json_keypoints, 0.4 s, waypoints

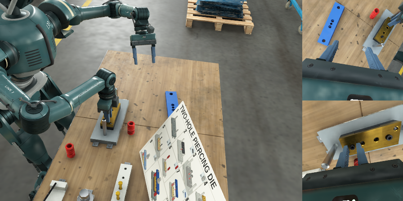R 432 -34 71, 0 0 -100, -19 98 0, 21. L 482 233 212, 31 -44 -84, -81 -58 0, 72. Base. Camera 876 -784 925, -24 71 -66, 93 37 6
{"right": {"points": [431.4, -34.3, 191.2, 435.5, -53.9, 71.2, 428.0, -14.0, 71.3]}, "left": {"points": [444.9, 286.0, 312.9, 444.8, 206.3, 212.2, 519.6, 259.6, 211.8]}, "base": [0.0, 0.0, 0.000]}

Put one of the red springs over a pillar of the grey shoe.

{"right": {"points": [430.5, -34.8, 191.2, 444.3, -49.8, 71.2, 419.1, -18.1, 71.2]}, "left": {"points": [444.9, 285.8, 313.2, 444.8, 206.1, 212.4, 519.6, 259.3, 212.1]}}
